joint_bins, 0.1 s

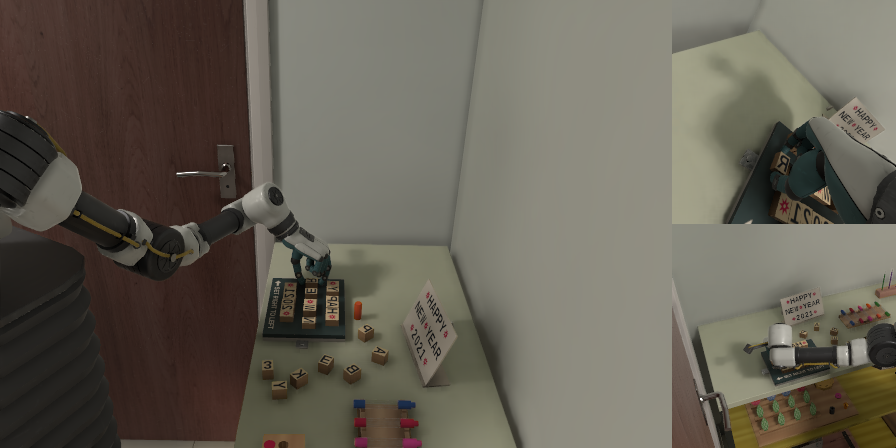R joints 38 -3 47 -39 -74 70, 588 -296 853, -8 -3 -100, 46 -89 -1, 18, tips 15 24 124, 15 68 125, 7 45 63, -10 43 56, -22 42 51. Torso joints 426. Base. Camera -385 -855 1583, 79 41 -46, 47 -88 2

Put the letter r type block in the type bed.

128 128 130 128 127 127 49 128 128 128 128 128 128 128 128 128 128 128 128 128 128 128 128 128 128 128
